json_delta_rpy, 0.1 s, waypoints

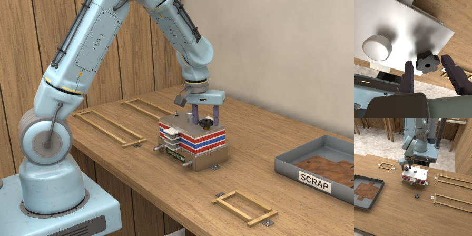R 505 3 137, 1 0 -100, 60 -80 1, 47. Base. Camera -273 -1059 634, 52 78 -35, 82 -57 -5

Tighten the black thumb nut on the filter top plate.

{"arm": {"position": {"x": -8.5, "y": -13.0, "z": -0.2}, "rotation": {"roll": 0.1, "pitch": 0.1, "yaw": 40.1}}, "base": {"forward": 0.2, "left": -0.7, "turn_left": 0.0}}
